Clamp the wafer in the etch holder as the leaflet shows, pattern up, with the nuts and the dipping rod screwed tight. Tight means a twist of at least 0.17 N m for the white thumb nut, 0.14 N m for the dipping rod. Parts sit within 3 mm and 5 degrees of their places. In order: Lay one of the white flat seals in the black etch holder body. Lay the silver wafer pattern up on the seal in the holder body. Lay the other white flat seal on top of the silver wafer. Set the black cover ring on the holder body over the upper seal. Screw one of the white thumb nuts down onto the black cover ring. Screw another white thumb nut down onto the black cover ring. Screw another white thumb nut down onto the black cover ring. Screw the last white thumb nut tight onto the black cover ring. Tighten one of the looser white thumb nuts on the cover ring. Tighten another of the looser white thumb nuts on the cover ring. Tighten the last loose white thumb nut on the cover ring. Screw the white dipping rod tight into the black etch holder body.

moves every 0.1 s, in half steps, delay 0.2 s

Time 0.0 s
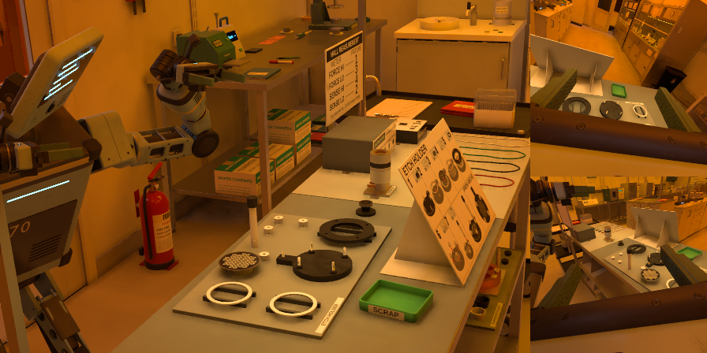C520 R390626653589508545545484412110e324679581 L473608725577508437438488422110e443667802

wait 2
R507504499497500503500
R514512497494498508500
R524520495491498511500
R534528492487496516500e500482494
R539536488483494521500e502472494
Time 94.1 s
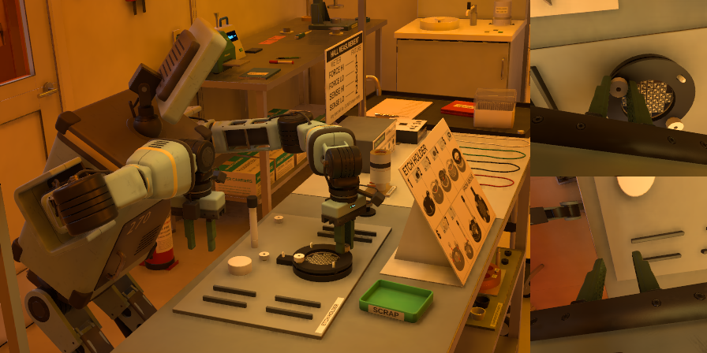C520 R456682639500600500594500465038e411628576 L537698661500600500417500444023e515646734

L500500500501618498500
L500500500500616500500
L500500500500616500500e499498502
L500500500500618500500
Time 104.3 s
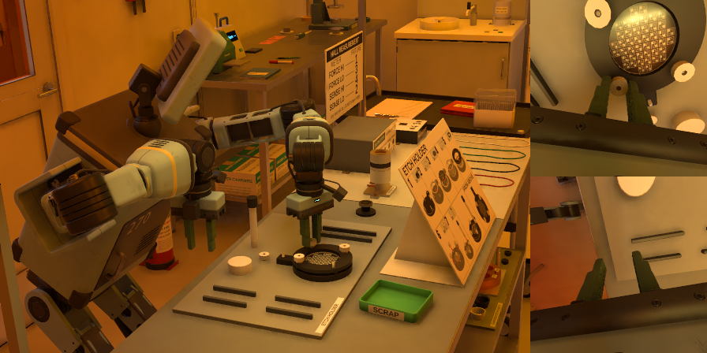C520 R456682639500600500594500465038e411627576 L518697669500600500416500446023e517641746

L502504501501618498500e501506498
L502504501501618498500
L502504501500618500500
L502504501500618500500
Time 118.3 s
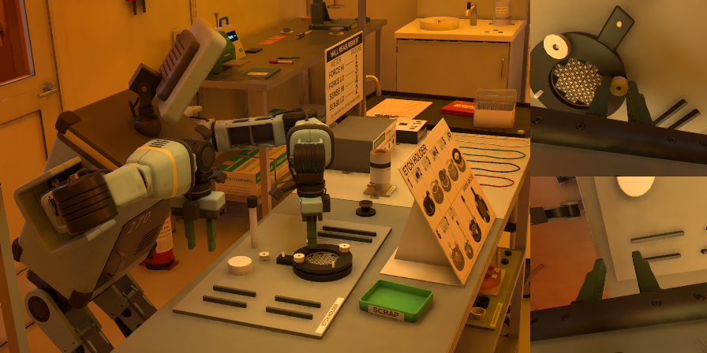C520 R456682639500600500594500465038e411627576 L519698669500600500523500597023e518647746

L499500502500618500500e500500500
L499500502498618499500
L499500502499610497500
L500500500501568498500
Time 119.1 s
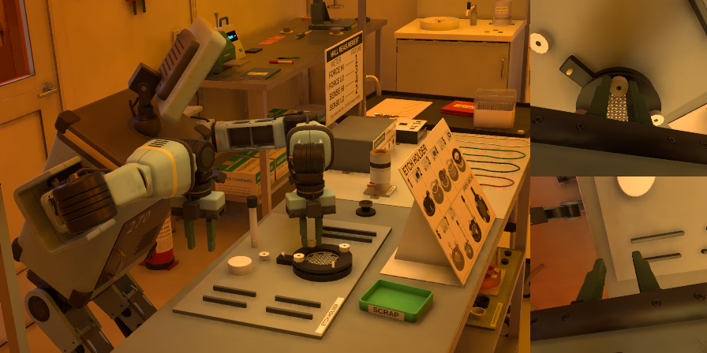C520 R456682639500600500594500465038e411627576 L518698669500600500599500515023e518649746

L502500501500500500510
hold
L500500500
hold
L498500499500492500500
L500500500500450500500
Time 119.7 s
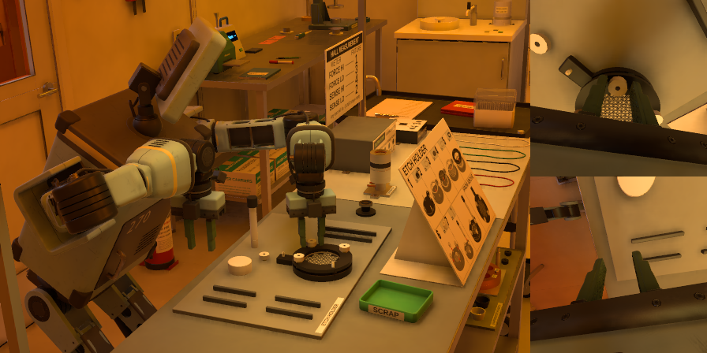C520 R456682639500600500594500465038e411627576 L519698669500600500599500514033e519649746

L500500500500408500500
L500500500500388500500
L500500500499384502500e499486502
L500500500499382502500
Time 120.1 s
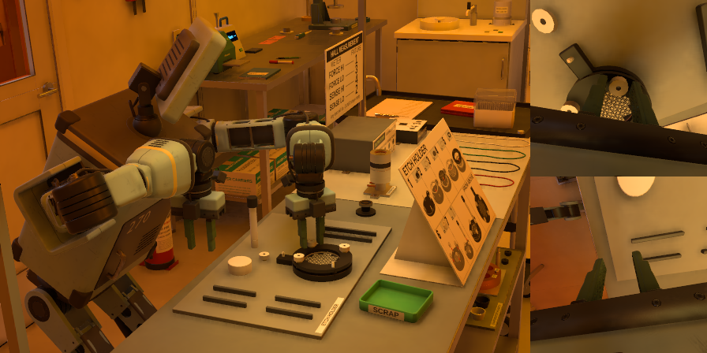C520 R456682639500600500594500465038e411627576 L519698669500600500582500558033e518649746

L501500503499382502500
L500500500500384500500
L500500500502384501500
L500500500499382502500
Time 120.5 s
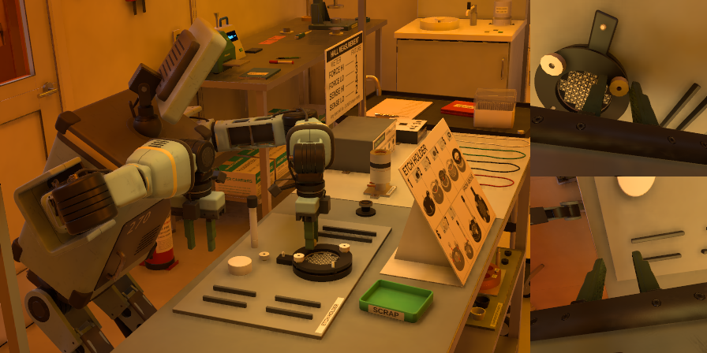C520 R456682639500600500594500465038e411627576 L519698669500600500518500598033e518647746

L500500500499382502500
L499500502500382500500e499486502
L498500499500382500500
L498498499499384502500
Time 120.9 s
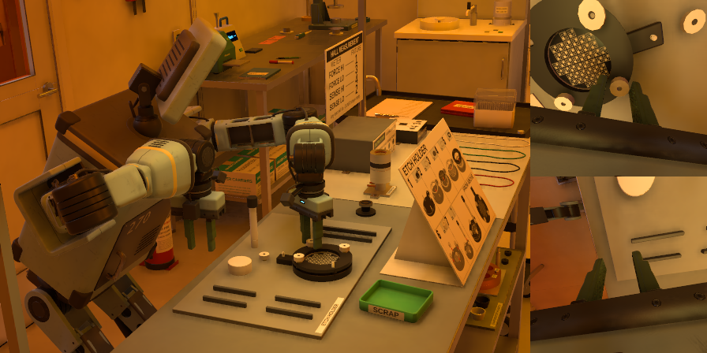C520 R456682639500600500594500465038e411627576 L519698669500600500427500568033e518645746

L500500500499384502500
L502500501500384500500e497486501
L500500500500382500500
L498500499500382500500
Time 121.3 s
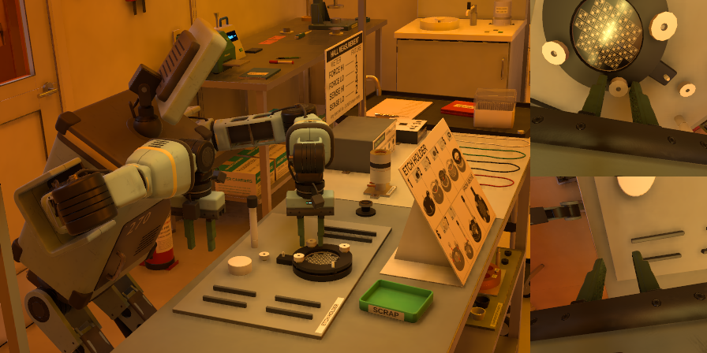C520 R456682639500600500594500465038e411627576 L518698669500600500400500498033e518644746

L498500499499384502500
L500500500499384502500
L502500501500382500500e496482498
L500500500500384500500
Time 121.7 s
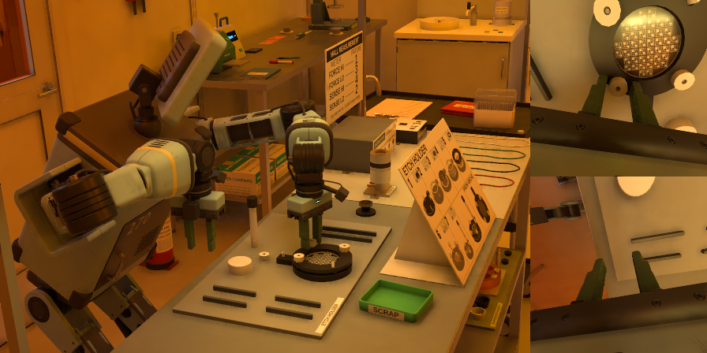C520 R456682639500600500594500465038e411628576 L518698669500600500438500421033e518641746

L498500499499384502500
L500500500499382502500
L503498499501382503500e494482498
L501500498501384503500
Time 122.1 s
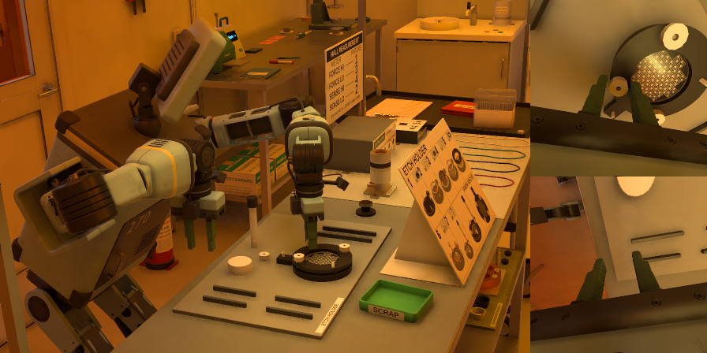C520 R456682639500600500594500465038e411627576 L518698669500600500522500402033e517638746

L500500500500392500487
L500500500500432500500
hold
hold
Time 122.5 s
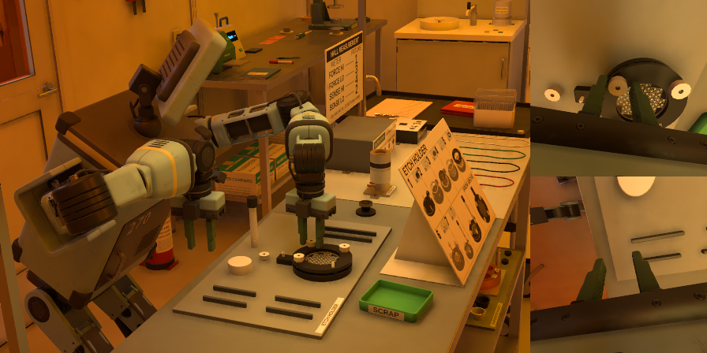C520 R456682639500600500594500465038e411627576 L518698669500600500591500459025e516635746

L500500500500508500500
L500500500500548500494
L500500500500594500500
L500500500501614498500
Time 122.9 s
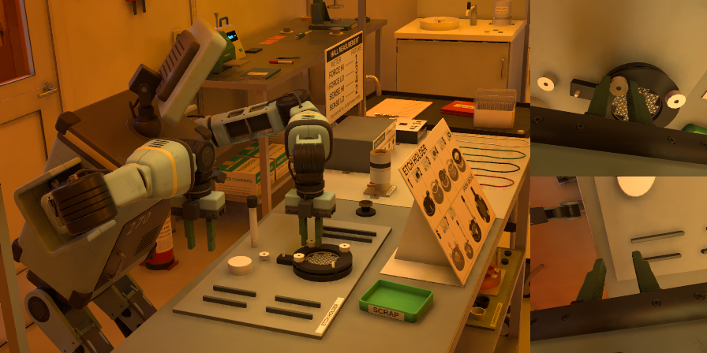C520 R456682639500600500594500465038e411627576 L518698669500600500592500461024e516635746

L500500500501616498500e502508501
L500500500498616499500
L500500500498618499500
L501500498498618499500
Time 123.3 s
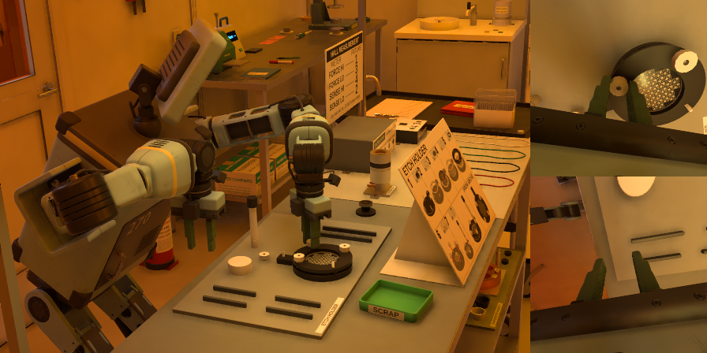C520 R456682639500600500594500465038e411627576 L518698669500600500528500404024e517638746

L501500498499618497500
L501500498499618497500
L501500498500616500500e501506503
L500500500500616500500
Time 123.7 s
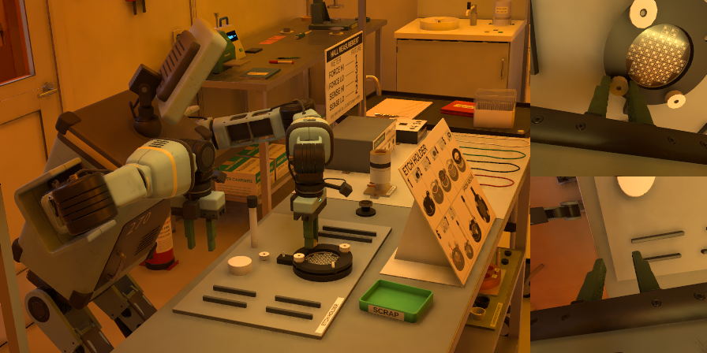C520 R456682639500600500594500465038e411627576 L518698669500600500443500418024e518642746

L501500498500618500500
L501500498500618500500
L501500498498618499500
L500500500498618499500
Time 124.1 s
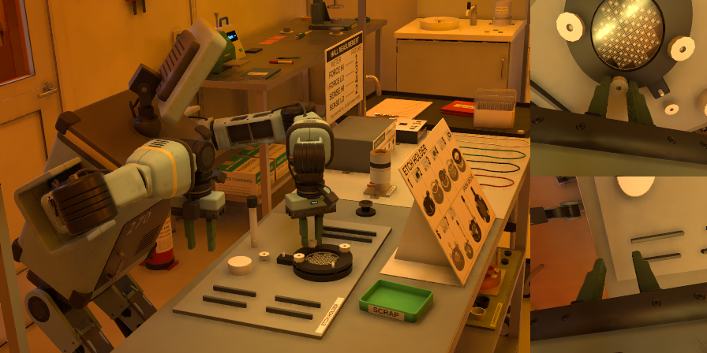C520 R456682639500600500594500465038e411627576 L519698669500600500400500492024e518644746

L500500500501616498500e501506498
L498500499501616498500
L498500499500618500500
L498500499500618500500e500502500
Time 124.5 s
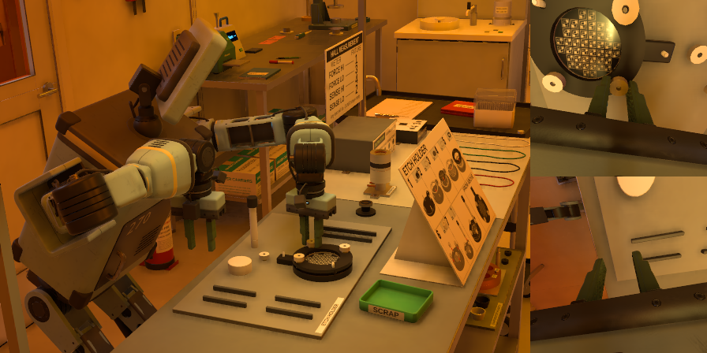C520 R456682639500600500594500465038e411628576 L519698669500600500423500564023e518646746

L500500500500618500500
L500500500500618500500
L500500500499616497500
L500500500499616497500
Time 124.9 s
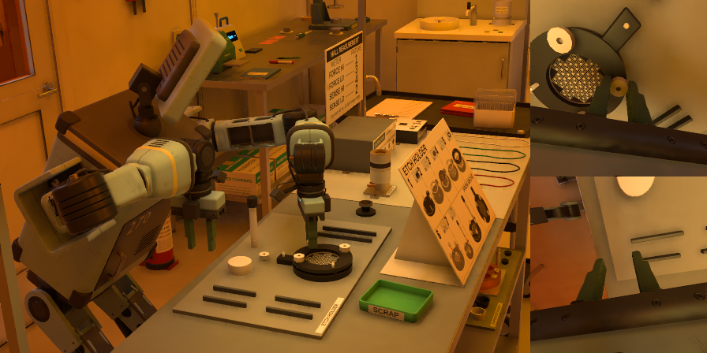C520 R456682639500600500594500465038e411627576 L519698669500600500513500599023e518647746

L500500500500618500500
L500500500500618500500e500500500
L500500500500610500500
L500500500501568498500
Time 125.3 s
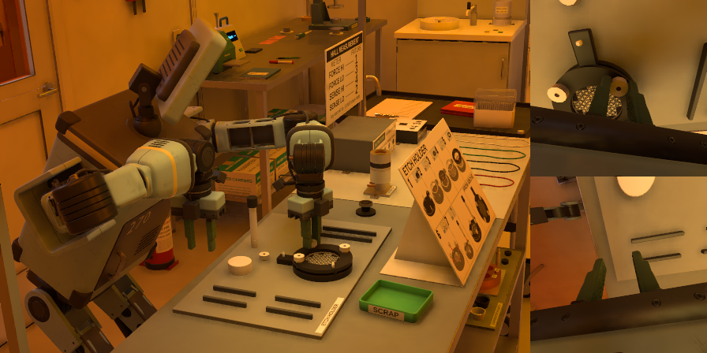C520 R456682639500600500594500465038e411627576 L519698669500600500585500553023e519649746

L500500500501524498500
hold
L500500500500500500500
hold
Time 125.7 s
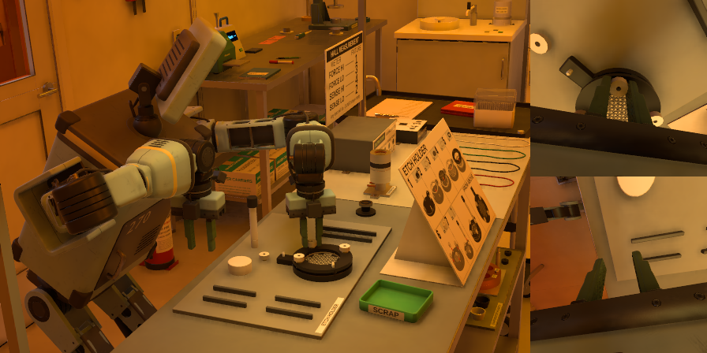C520 R456682639500600500594500465038e411627576 L518698669500600500599500514023e519649746

L500500500500500500510
hold
hold
hold
L500496500
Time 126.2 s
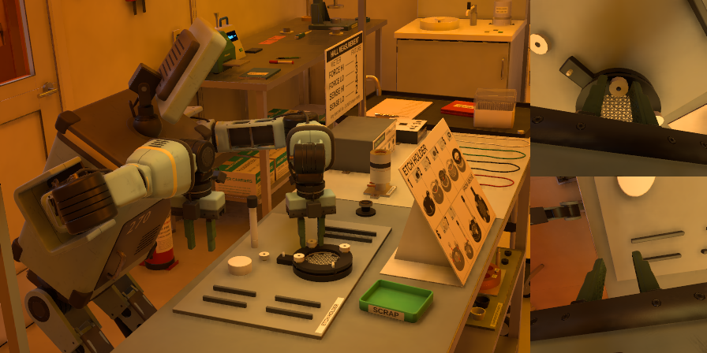C520 R456682639500600500594500465038e411627576 L518698669500600500599500514033e519649746

L500474500498500499500
R501502503 L499446497495500502500
R515508515 L498416495482498506500
R535516530 L499392493468498509467
R556524547 L499378493461498512500
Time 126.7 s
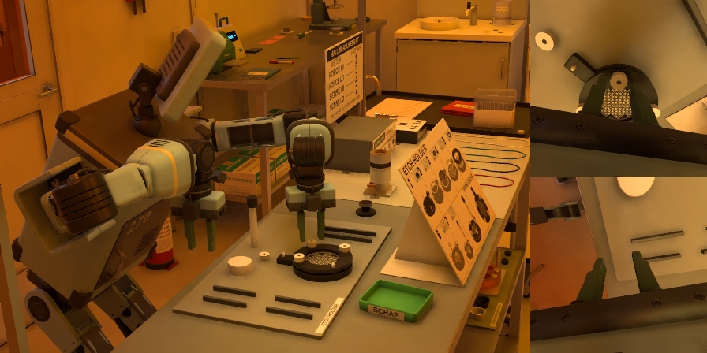C520 R456683639500600500594500465038e413627577 L518690668499600497599502514033e518645748

R571530559 L498376495459496516500
R577534566 L495388513457484521500e502488568
R578536567 L496408535456468529500e503502592
R578534567 L502442564458448543500
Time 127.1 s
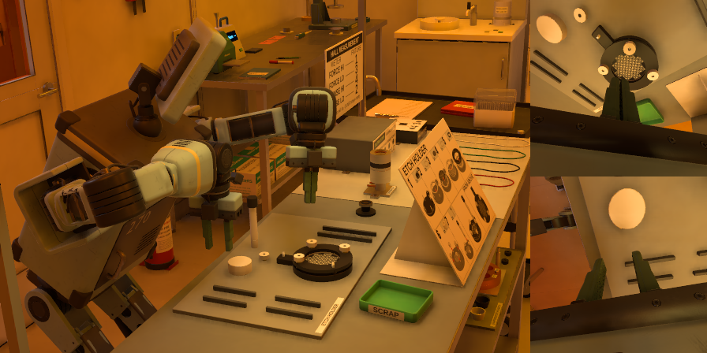C520 R469688650500600500594500465038e431629587 L518663667490594467598516516000e519640759

R574532563 L511476578467432560500
R557526550e550510553 L523494555484424571500
R538518533 L534498518499422575500
R520508515 L542500493508424579500
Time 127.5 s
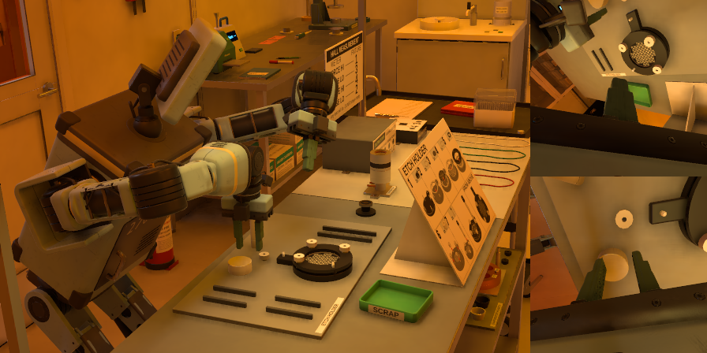C520 R485696664500600499594500465038e446632601 L519653681482575437571554544000e517648784

L548500488510424582500e500496506
L548504489510426582500
L541516491511430583500
L532550491513432583500
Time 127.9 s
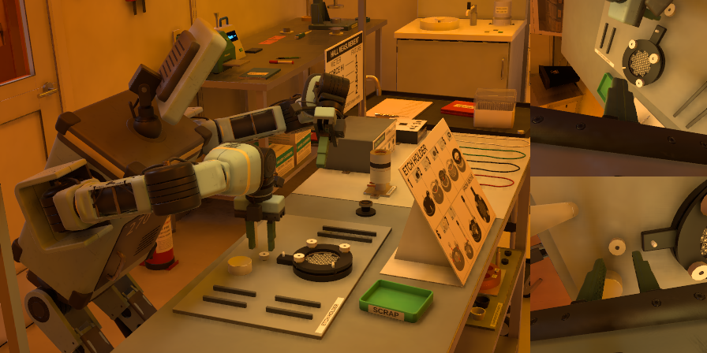C520 R489698667500600500594500465038e448633603 L528652680479566428496573569000e517648786

L523586492516434582500
L512608496517438580500e494536526
L504612500515444573500e492534525
L497594501512454559500
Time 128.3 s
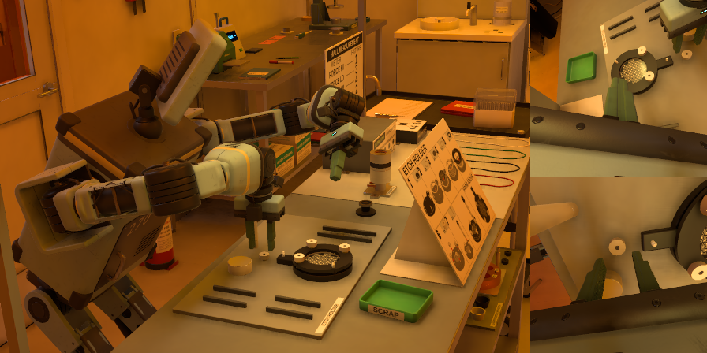C520 R489697667500600500594500465038e448632603 L535666678477560424425539554000e516654789

L498566499508468542500
L500534500505484524500
hold
hold
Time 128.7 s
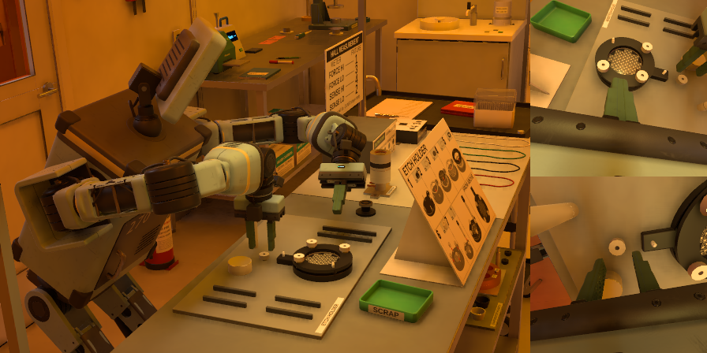C520 R489697667500600500594500465038e448632603 L534683678477557421405503530000e515659792

hold
R504508510
R509516519
R507526514
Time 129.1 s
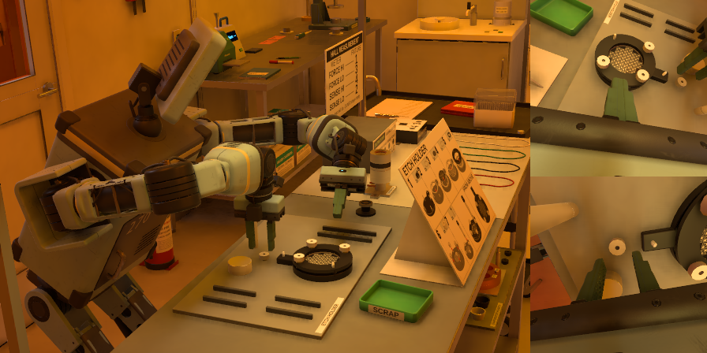C520 R489698668500600500594499465038e448632604 L534684678477557422404500528000e515660792

R502530505
R500524500
R500516500
hold
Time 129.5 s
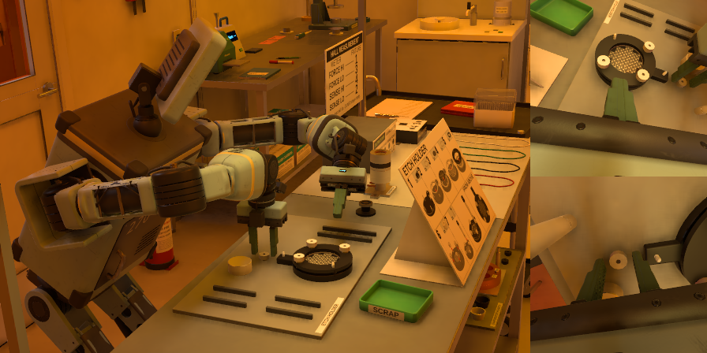C520 R490704670500600500594500465038e450635606 L535684678477558422404500528000e515660792

hold
hold
R500500500500500500482
hold
hold
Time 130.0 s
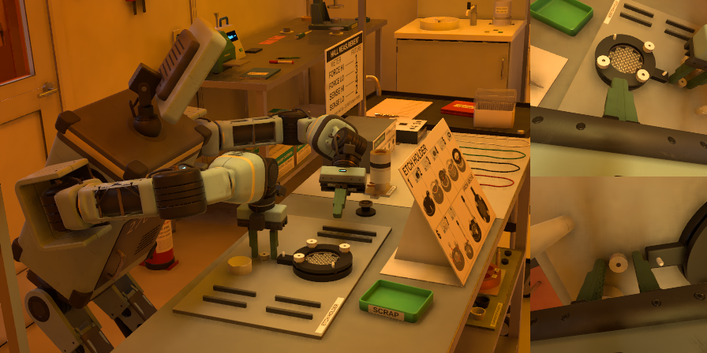C520 R490705670500600500594500465038e450636606 L535684678477557422404500528000e515660792

hold
R501488498
R501466498500500500495
R507454494500478500500
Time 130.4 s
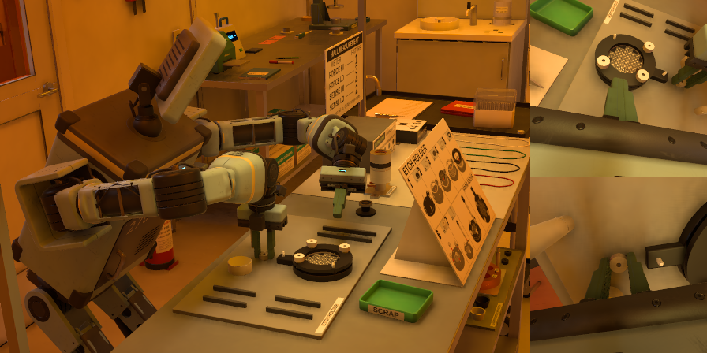C520 R490704670500600500594500465023e450636606 L535684678477557422404500528000e515660792

R517460490500440500500
R524466484499412502500
R530468480499402502500
R533470479500400500500e499504497
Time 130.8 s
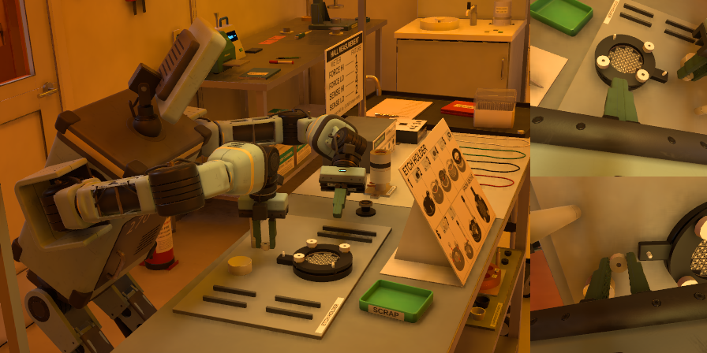C520 R493696668500600500600500494023e449634605 L534684679477557422404500528000e515660792

R533472479500400500500e500502500
R542472472500404500500e506514502
R559472462500412500500e513520510
R572474452498418499500e515512517
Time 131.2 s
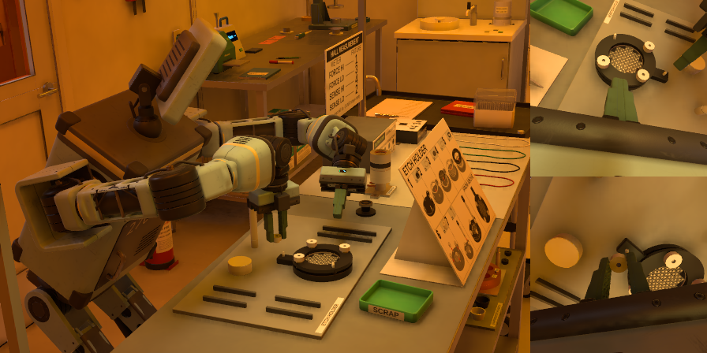C520 R500689663500600500577500563023e450636605 L534684678477557422404500528000e515660792

R581484445498424499500e518510525
R586496443498428499500e521512533
R587516441498436499500
R581532445498446499500
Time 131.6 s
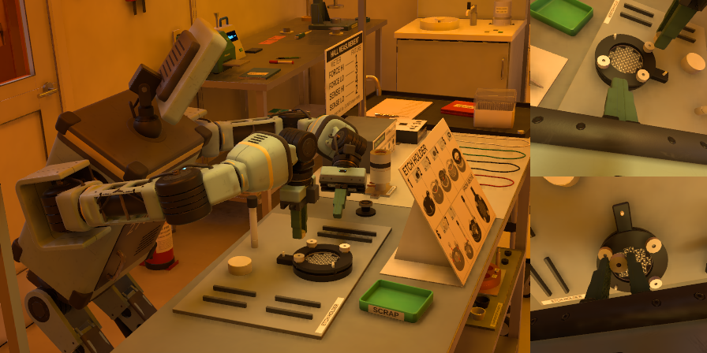C520 R516685652499600501528500596023e454639610 L534684678477558422404500528000e515660792

R562534459499462497500
R541528474499476497500
R523516486499486497500
hold
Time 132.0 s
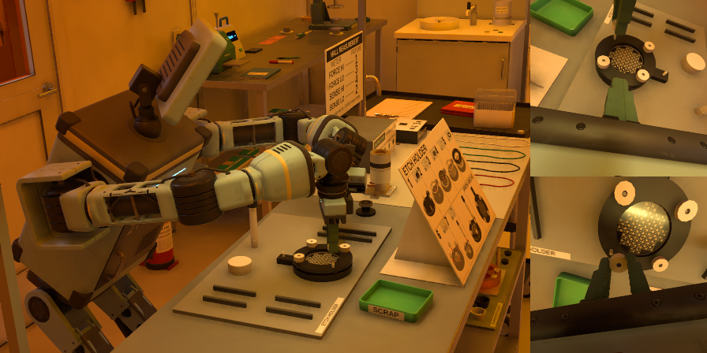C520 R530690642499600501495499600023e458643617 L535684678477558422404500528000e515660792

hold
hold
R484506498
R468512498
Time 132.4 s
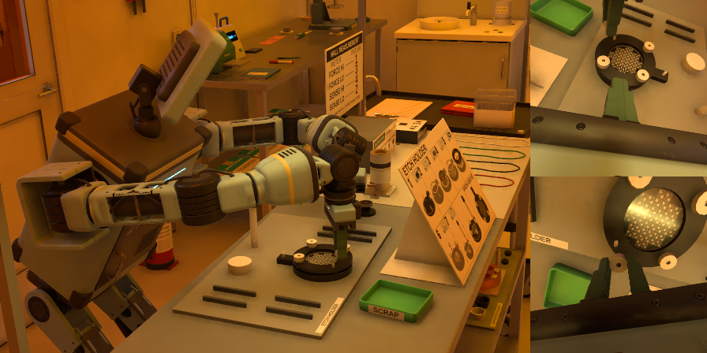C520 R533692641500600500489500599023e459645619 L535684678477557422404500528000e515660792

R476512496
R492508499
R499508502
R501510503
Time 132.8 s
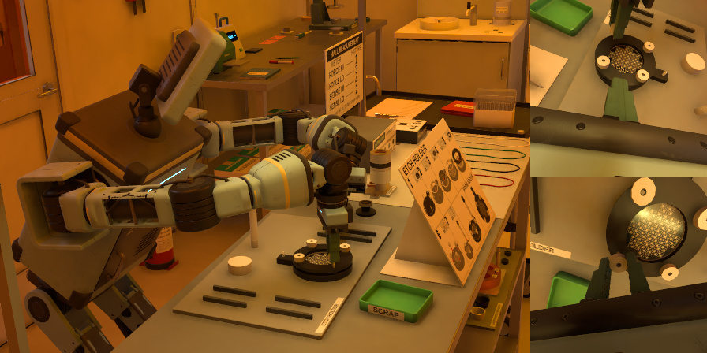C520 R528694640501600500489500599023e457646613 L534684678477557422404500528000e515660792

R500512500
R500514500
hold
hold
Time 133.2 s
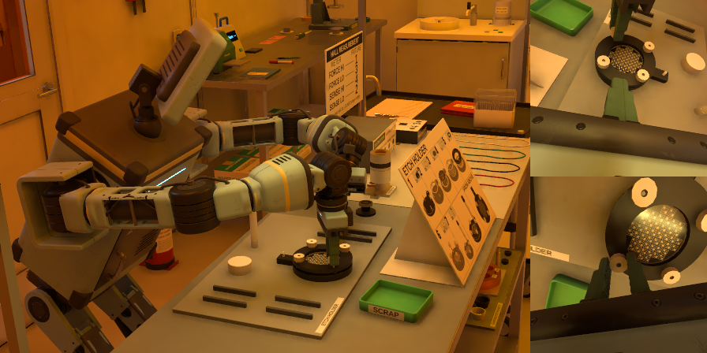C520 R529696640500600500489500599023e457646613 L535684678477557422404500528000e515660792

R500506500500548500500
R500506500500598500500
R500504500502616501500
R500504500502616501500
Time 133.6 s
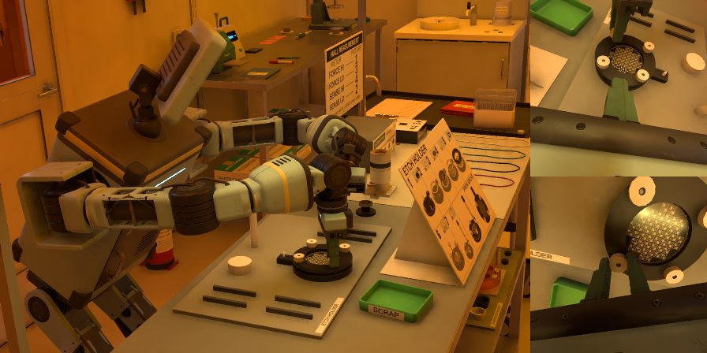C520 R529696640501600500513500599023e457647613 L534684679477557422404500528000e515660792

R502504501500616500500
R502504501500618500500
R502504501502618501500e497492501
R500504500501616498500
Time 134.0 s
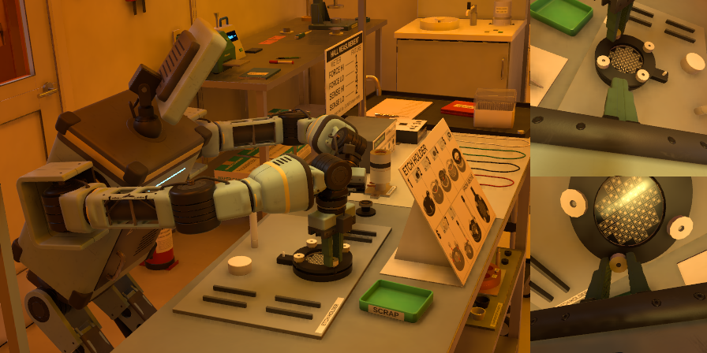C520 R529696640500600500584500554022e457646614 L534684678477557422404500528000e515660792

R500504500501616498500
R500504500500616500500
R502504501500618500500
R500504500500618500500
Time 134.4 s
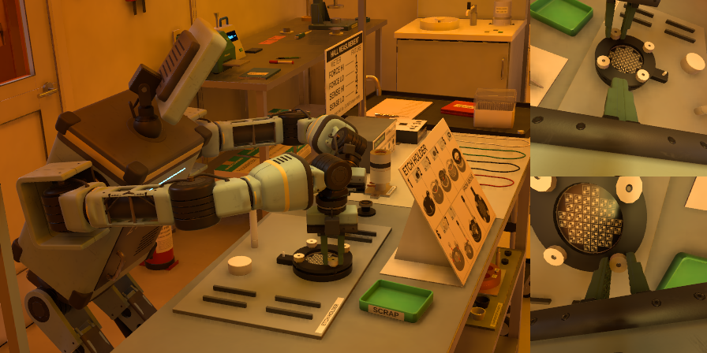C520 R529696640500600500598500481023e457645613 L534684679477557422404500528000e515660792

R501504498501618498500
R501504498501618498500
R501504498500616500500
R501504498500616500500
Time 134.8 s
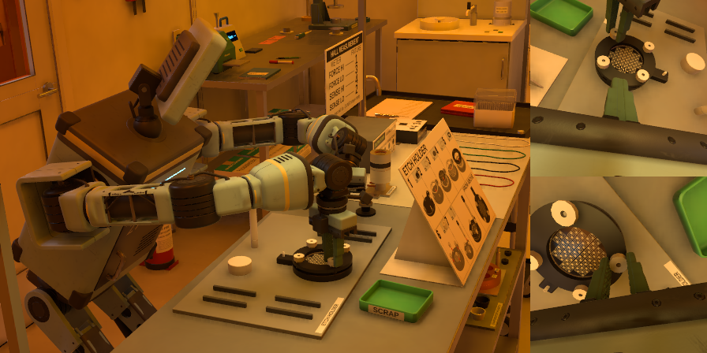C520 R529696640500600500538500407022e457644614 L534684679477557422404500528000e515660792

R500504500500618500500e497488501 Le501500498
R500504500500618500500
R500504500500616500500
R500504500500616500500
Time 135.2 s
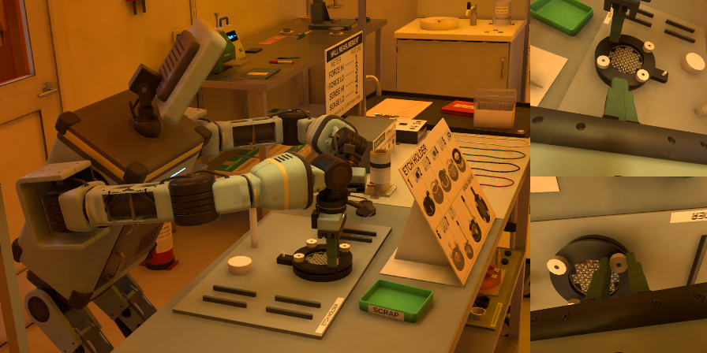C520 R529696640500600500453500412022e457642614 L534684678477558422404500528000e515660791

R500504500501618498500
R498504499501618498500
R498504499500616500500
R498502499500616500500
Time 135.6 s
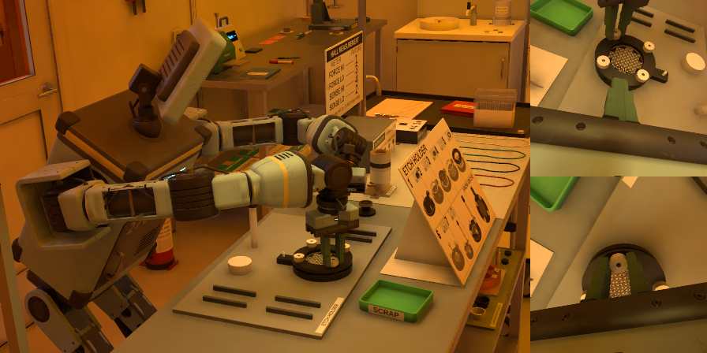C520 R529697640500600500402500479023e456640614 L534684678477557422404500528000e515660791

R500502500500616500500
R500502500502610501500
R500502500500568500500
R500502500500524500500
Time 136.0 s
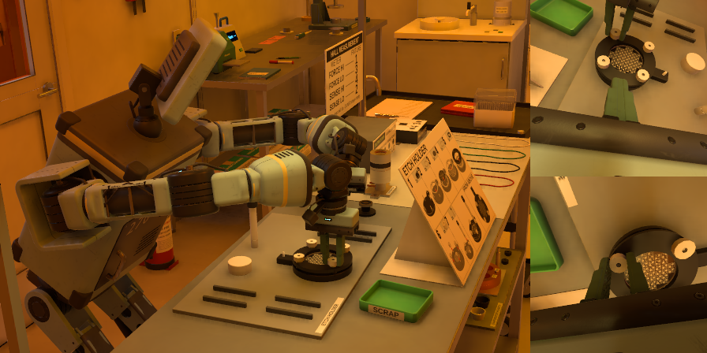C520 R529697640500600500415500553022e456639615 L535684679477557422404500528000e515660792

hold
hold
R500502500500500500510
hold
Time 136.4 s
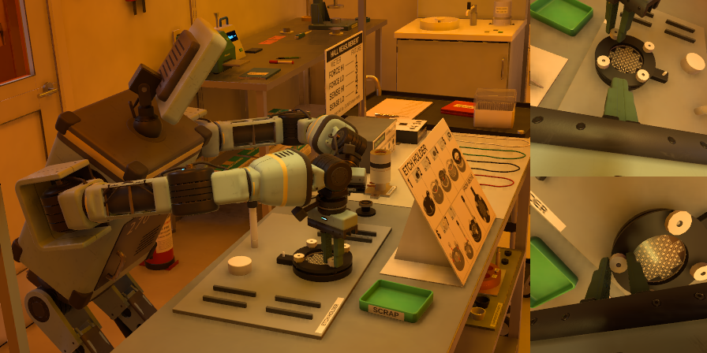C520 R529697640500600500435500576022e456639615 L534684678477557422404500528000e515660792

hold
hold
R500500500500492500500
R500500500500450500500
